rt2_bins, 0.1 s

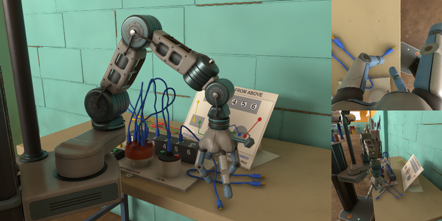R 426 -176 74, -1 0 -100, -94 35 1, 25, tips 0 -22 158, 124 0 138, 0 22 158, -124 0 138. Base. Camera -78 -905 529, 41 87 -27, 90 -43 -2

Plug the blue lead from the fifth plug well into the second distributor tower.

0 128 127 125 128 127 129 215 128 128 128 128 128 128 128 128 128 128 128 128 128 128 128
